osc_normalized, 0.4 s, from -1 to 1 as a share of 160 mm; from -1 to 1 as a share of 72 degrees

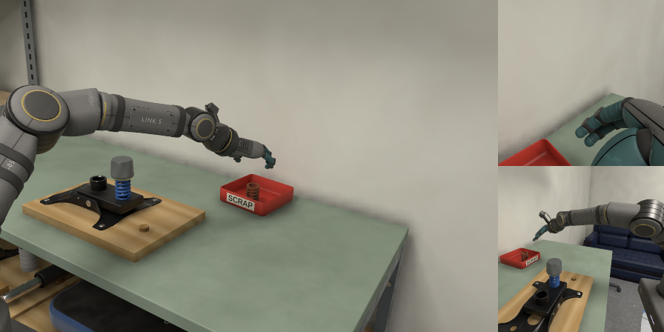R 726 -105 145, 71 22 -67, 30 -95 0, 60, tips 13 3 104, 18 75 106, 4 75 105. Base. Camera -194 -507 493, 86 38 -34, 43 -90 7

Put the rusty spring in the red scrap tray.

done
